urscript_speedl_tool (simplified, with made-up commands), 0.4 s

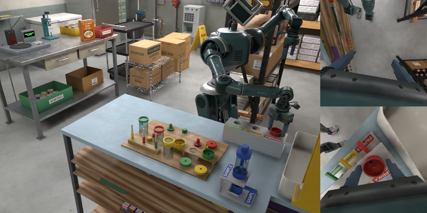R 608 744 1151, -1 100 -2, 50 -1 -87, 70. L 846 510 1707, 0 100 0, 74 0 67, 110. Base. Camera 861, 1 47 88, 100 -1 0

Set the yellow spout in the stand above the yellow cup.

right: speedl(in_tool([-0.022, -0.009, -0.078, 0.00, 0.00, 0.00]), a=5)
right: rq_move(93)
left: speedl(in_tool([0.000, 0.000, 0.000, 0.00, 0.00, 0.00]), a=5)
left: rq_move(0)
set_base([0.000, 0.000, 0.000])
